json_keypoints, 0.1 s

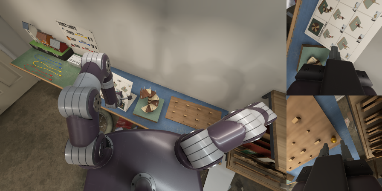R 260 -599 84, 0 0 -100, -69 -72 0, 40. L 454 168 224, 63 -4 -77, 77 -4 63, 0. Base. Camera 9 -2 1004, 50 1 -87, 1 -100 0
{"right": {"points": [259.1, -599.5, 204.2, 280.3, -577.4, 84.3, 238.7, -621.0, 84.0]}, "left": {"points": [377.6, 173.0, 316.5, 461.3, 167.8, 230.1, 445.9, 168.5, 217.4]}, "base": [0.0, 0.0, 0.000]}

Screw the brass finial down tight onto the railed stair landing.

{"right": {"points": [261.1, -596.6, 186.9, 280.4, -572.7, 67.1, 242.3, -619.4, 66.8]}, "left": {"points": [377.6, 172.9, 316.5, 461.3, 167.7, 230.2, 445.8, 168.5, 217.4]}}
